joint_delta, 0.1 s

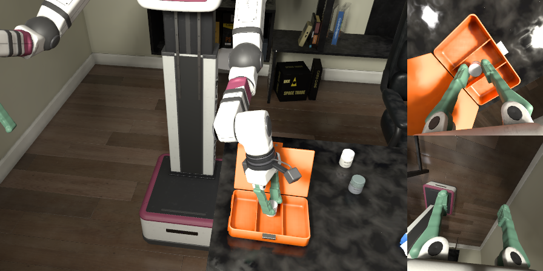R joints 46 30 68 28 -114 3, 532 -383 200, 0 0 -100, 0 -100 0, 100. L joints 45 7 42 -7 -81 -107, 567 305 67, 12 28 -95, 90 -43 -1, 25. Torso joints 791. Camera 1148 225 724, -77 -11 -63, -14 99 0

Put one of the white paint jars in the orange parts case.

L510497435497557512475
